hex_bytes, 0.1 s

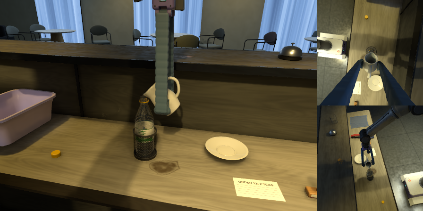R 23 259 656, 2 100 0, 21 0 98, 73. Camera 1219, 0 39 92, 100 -1 0

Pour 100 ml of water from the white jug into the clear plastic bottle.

7FE8017F77F77E77F8A9D
